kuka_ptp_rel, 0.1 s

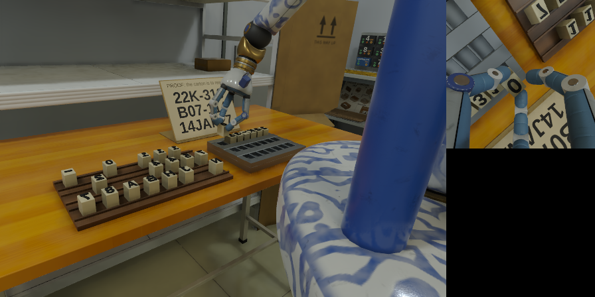R joints -3 52 27 87 4 50 -46, 496 273 91, -23 34 -91, 45 87 21, 25, tips 0 -23 146, 14 8 143, -19 12 146. Torso joints 520. Base. Camera -266 293 315, 93 -3 -37, -2 -100 5

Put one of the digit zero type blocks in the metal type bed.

PTP_REL {A1 -0.06, A2 0.93, A3 -0.18, A4 -0.10, A5 -0.18, A6 -0.75, A7 -0.28}
GRIP(9.8)
